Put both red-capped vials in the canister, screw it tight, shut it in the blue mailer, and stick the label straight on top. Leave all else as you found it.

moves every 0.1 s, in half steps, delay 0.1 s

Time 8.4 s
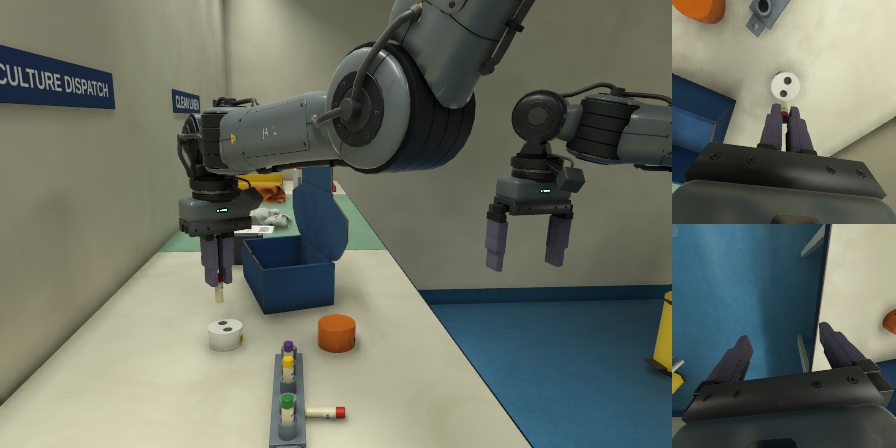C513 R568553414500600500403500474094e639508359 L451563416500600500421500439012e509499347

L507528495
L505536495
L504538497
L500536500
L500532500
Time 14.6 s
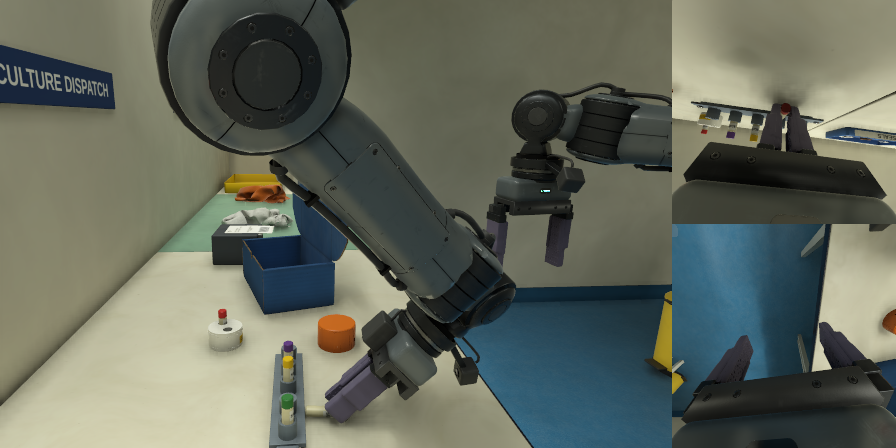C513 R568553414500600500403500474094e639508359 L497584370429571499502500400012e483491320

L506448501498502500500
L509434504494506501500
L504436511482522500500
L493448518465538499500
L482464524449556502500
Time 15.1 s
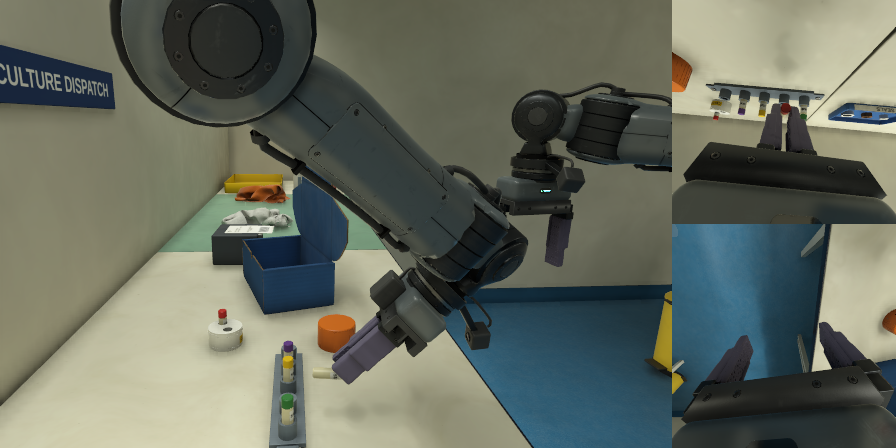C513 R568553414500600500403500474094e639508359 L498569372430571500490490401012e478486318

L476474531439568502500
L472480534435574502500
L470484534435574502500
L470486536436574504500
L470488536436574504500
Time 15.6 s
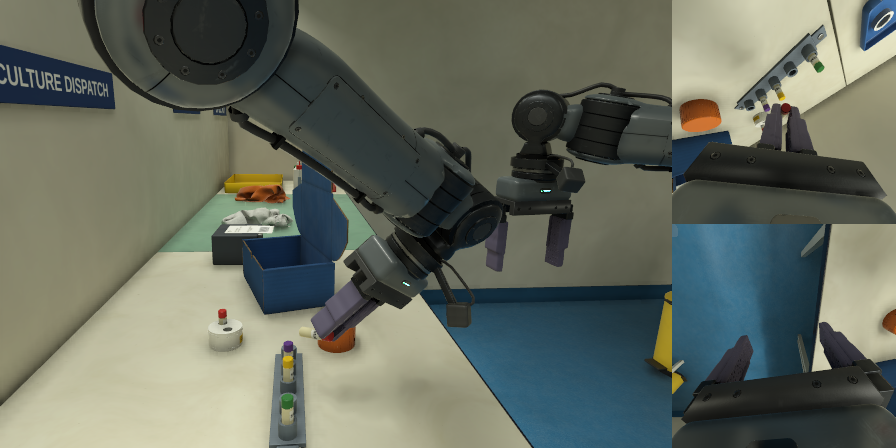C513 R568553414500600500403500474094e639508359 L491563380430571505438442447012e477485315

L470490536436574506500
L470492536436574508500
L470492536436574508500
L469492539437574510500
L468496537437574512500
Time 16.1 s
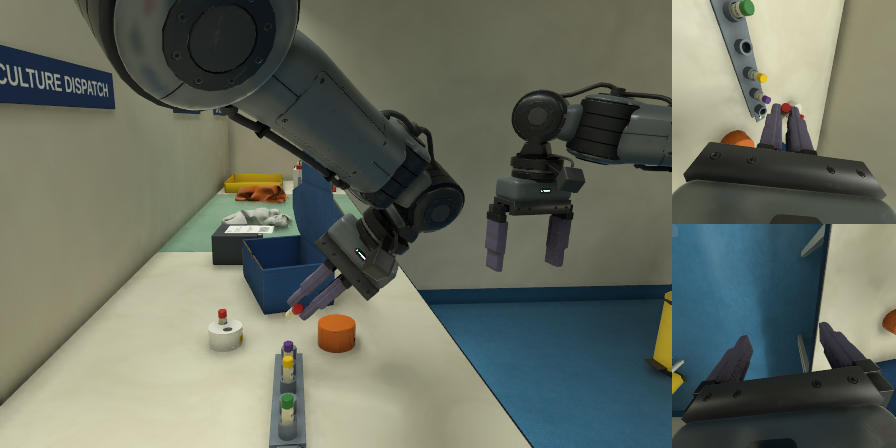C513 R568553414500600500403500474094e639508359 L483560390431571511436432537012e476484317

L469498539435574513500
L470500536435574513500
L471500538438574514500
L470502536440572516500e480462567
L472504534444566515500e483456569
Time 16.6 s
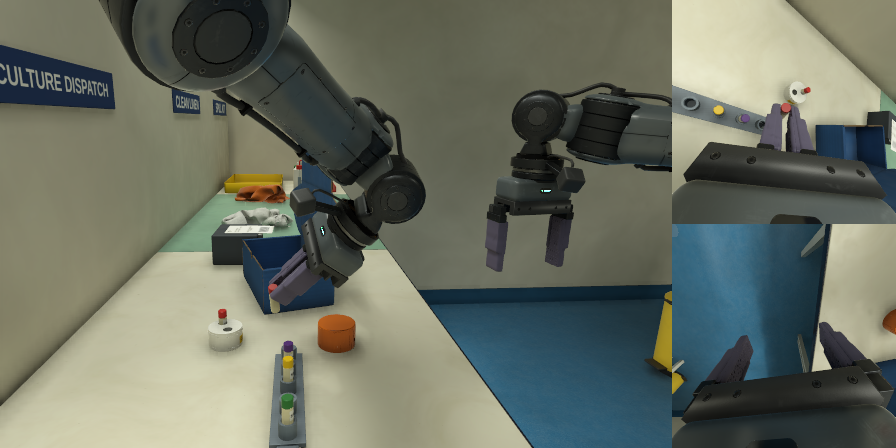C513 R568553414500600500403500474094e639508359 L475560401432571518494470595012e473478330

L478504525458548512500
L486504513473530507500
L497504505486516503500
L498502502494506501500
hold
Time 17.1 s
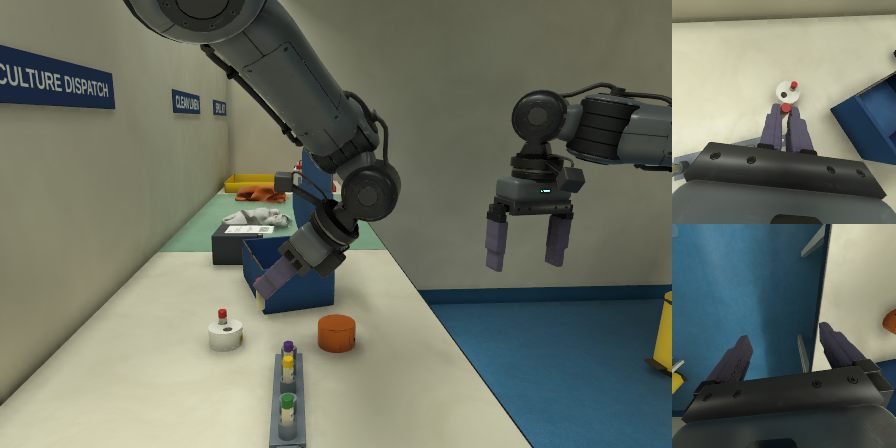C513 R568553414500600500403500474094e639508359 L470561405432571520528500596012e471472338

hold
hold
L493502503
L481506506
L463508511
L454512513
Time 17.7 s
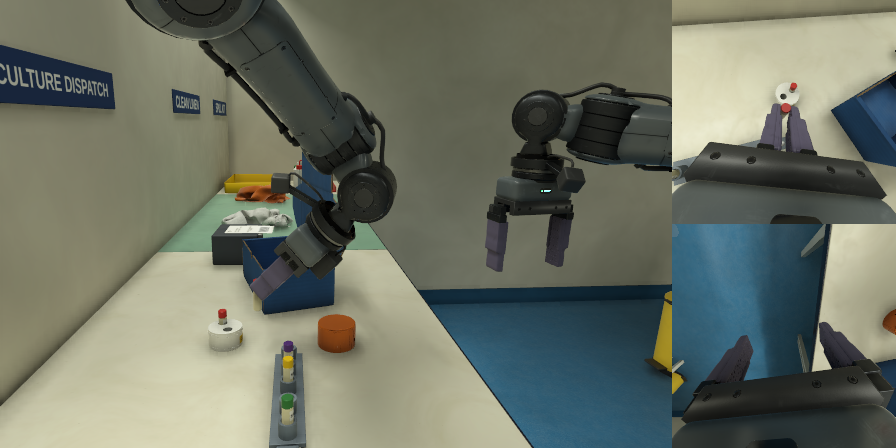C513 R568553414500600500403500474094e639508359 L467562406432571520528500596012e470470339

L452516515
L458520512
L471526508
L487530505
L498532502
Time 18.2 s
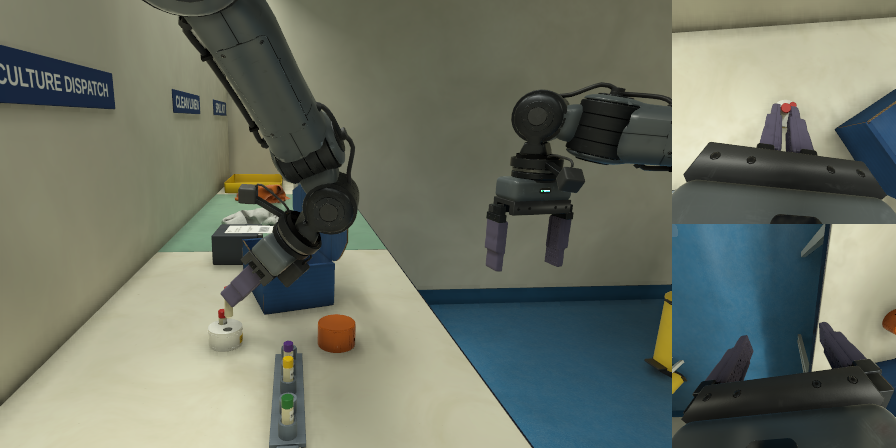C513 R568553414500600500403500474094e639508359 L457568410432571520528501596012e469468343

L500532502
L500530500
L500526500
L502518500
L502512500500500500512
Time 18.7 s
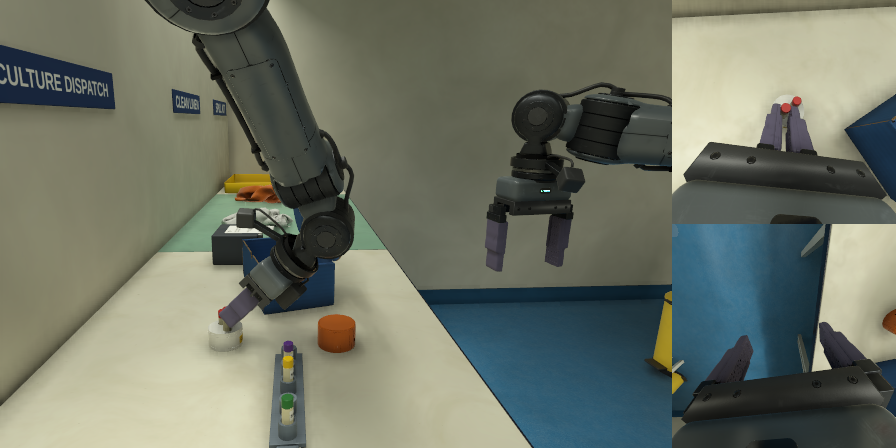C513 R568553414500600500403500474094e639508359 L457575410432571520528500596012e472471345

L500506498
hold
L500500500
L502498500
L508488498
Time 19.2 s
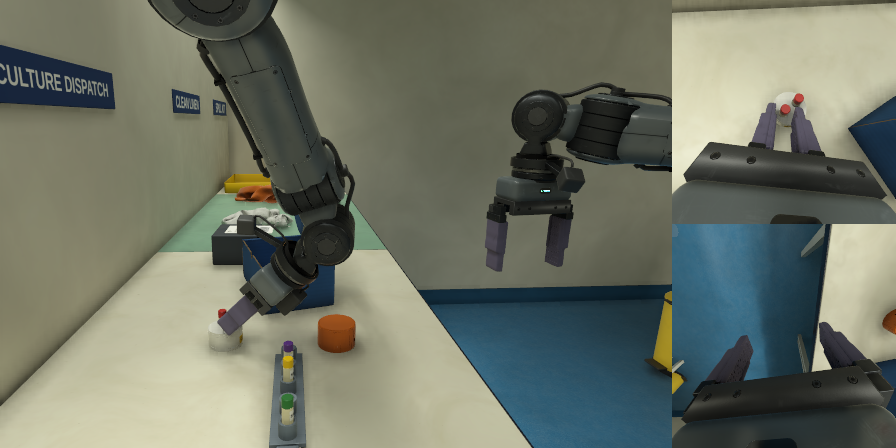C513 R568553414500600500403500474094e639508359 L457577410432571520528500596024e473471345

L514476497502500498540
L520462498507492495540
L525452503515482491540
L528460517527464481535
L524470530539446470500
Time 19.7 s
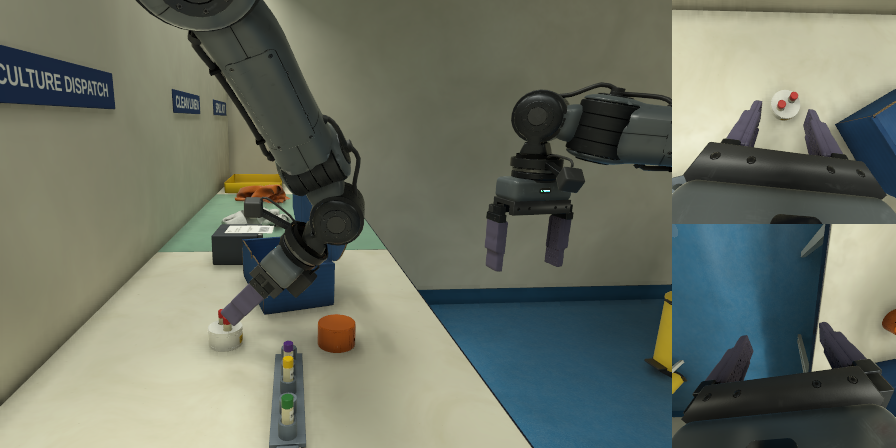C513 R568553414500600500403500474094e639508359 L462567410434573519519491598074e470471340

L523478536544434463500e518530488
L526482538546426463500e526534497
L530484537544422463500
L535488534542420463500
L540490527538418466500
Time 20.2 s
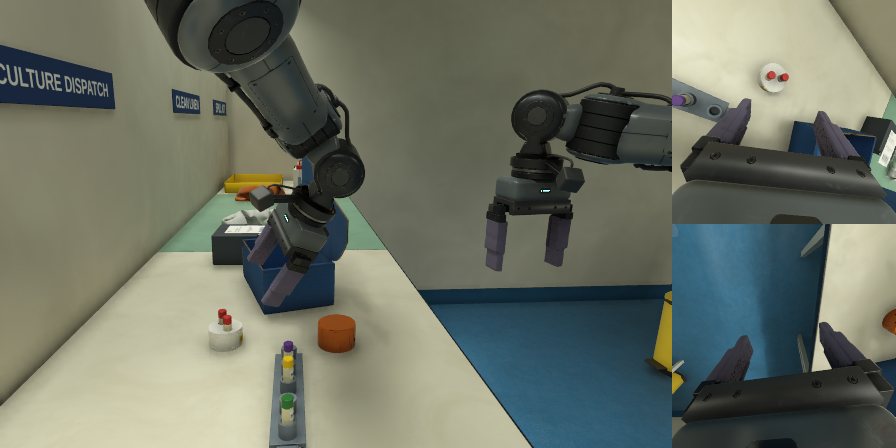C513 R568553414500600500403500474094e639507359 L470562420451586514448459575088e479481338

L547490521532416467500
L550494515528414466500
L552500506526412468500
L552506496523410471500
L553508488519410470500
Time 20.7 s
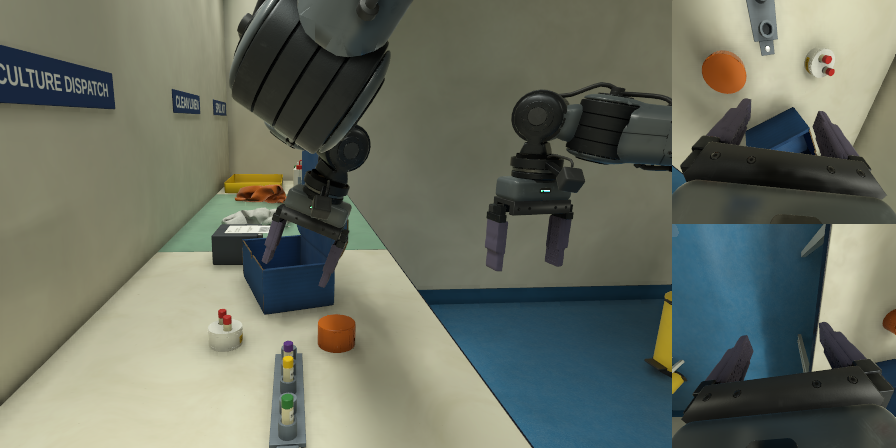C513 R568553414500600500403500474094e639507359 L483561423471596508404471499088e498496340

L549510480513408471500e605550494
L544512475509408474500e606544492
L541516470504410477500e594532490
L535514469502416479500e580520491
L526512477501436484500e556510493
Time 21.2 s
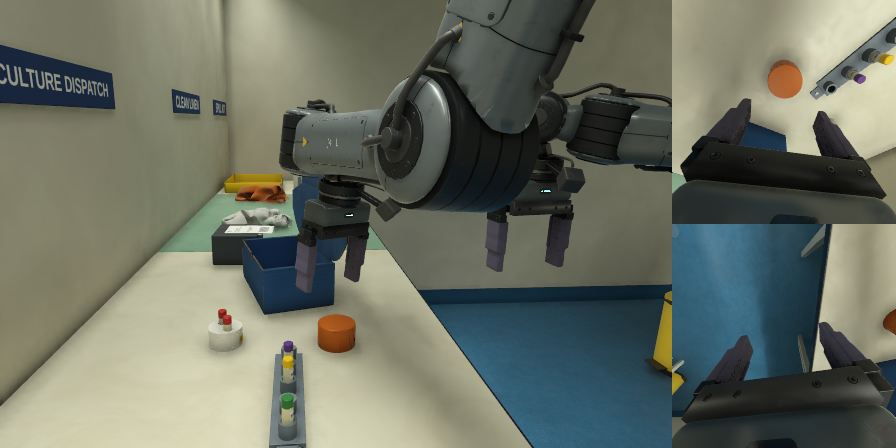C513 R568553414500600500403500474094e639508359 L496564417493600501437497423088e524506337

L515508485498460490500e534504495
L507502493499480496500
L502500498500492498500
hold
hold
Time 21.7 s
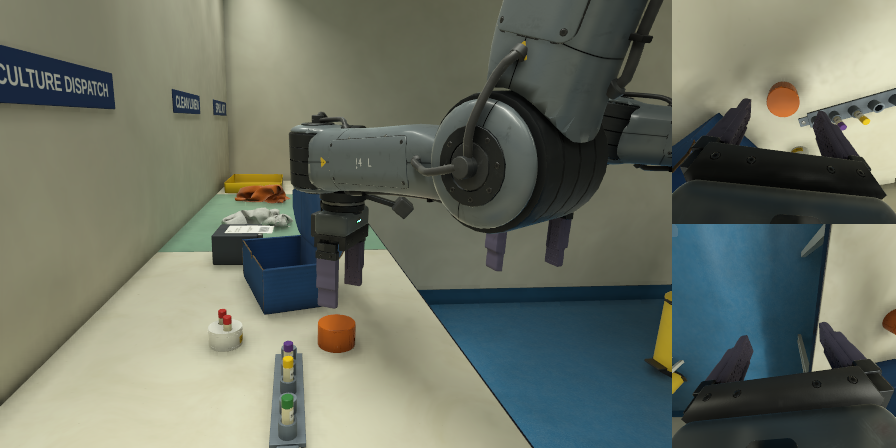C513 R568553414500600500403500474094e639508359 L499566414500600500461500408088e529507337

hold
L500500500
L500502500500500500490
L498512502
L494524503
L493542503
